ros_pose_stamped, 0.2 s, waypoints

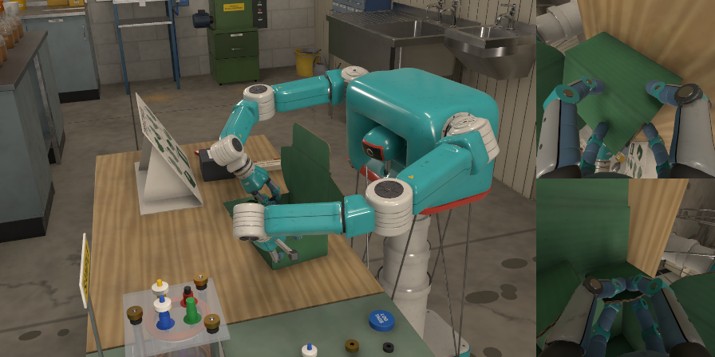R 417 -79 61, -58 8 -81, -59 65 49, 1, tips 0 -7 121, 7 0 122, 0 7 122, -6 0 122. L 494 155 85, -54 -55 -64, 23 63 -74, 66, tips 0 39 123, 40 0 123, 0 -40 124, -41 0 123. Base. Camera 911 1197 777, -32 -85 -43, -93 37 -3
right_pose: {position: {x: 0.4166, y: -0.0789, z: 0.0611}, orientation: {x: 0.388, y: -0.868, z: -0.162, w: 0.263}}
right_gripper: {position: 0.0014}
right_thumb: {thumb_x: 0.0000, thumb_y: -0.0074, thumb_z: 0.1215}
right_index: {index_x: 0.0074, index_y: 0.0000, index_z: 0.1221}
right_middle: {middle_x: 0.0000, middle_y: 0.0074, middle_z: 0.1222}
right_ring: {ring_x: -0.0062, ring_y: 0.0000, ring_z: 0.1218}
left_pose: {position: {x: 0.4943, y: 0.1549, z: 0.0847}, orientation: {x: -0.222, y: -0.877, z: 0.368, w: 0.216}}
left_gripper: {position: 0.0662}
left_thumb: {thumb_x: 0.0000, thumb_y: 0.0392, thumb_z: 0.1226}
left_index: {index_x: 0.0398, index_y: 0.0000, index_z: 0.1230}
left_middle: {middle_x: 0.0000, middle_y: -0.0404, middle_z: 0.1238}
left_ring: {ring_x: -0.0406, ring_y: 0.0000, ring_z: 0.1233}
base: {forward: 0.0000, left: 0.0000, turn_left: 0.000}

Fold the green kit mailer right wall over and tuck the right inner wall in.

right_pose: {position: {x: 0.4154, y: -0.0792, z: 0.0565}, orientation: {x: 0.388, y: -0.869, z: -0.160, w: 0.261}}
right_gripper: {position: 0.0000}
right_thumb: {thumb_x: 0.0010, thumb_y: 0.0132, thumb_z: 0.1074}
right_index: {index_x: -0.0317, index_y: 0.0030, index_z: 0.0761}
right_middle: {middle_x: 0.0020, middle_y: -0.0325, middle_z: 0.0723}
right_ring: {ring_x: 0.0308, ring_y: 0.0040, ring_z: 0.0778}
left_pose: {position: {x: 0.5011, y: 0.1440, z: 0.0827}, orientation: {x: -0.274, y: -0.888, z: 0.316, w: 0.193}}
left_gripper: {position: 0.0479}
left_thumb: {thumb_x: 0.0000, thumb_y: 0.0326, thumb_z: 0.1221}
left_index: {index_x: 0.0295, index_y: 0.0000, index_z: 0.1217}
left_middle: {middle_x: 0.0000, middle_y: -0.0278, middle_z: 0.1216}
left_ring: {ring_x: -0.0319, ring_y: 0.0000, ring_z: 0.1223}
base: {forward: 0.0001, left: 0.0000, turn_left: 0.000}
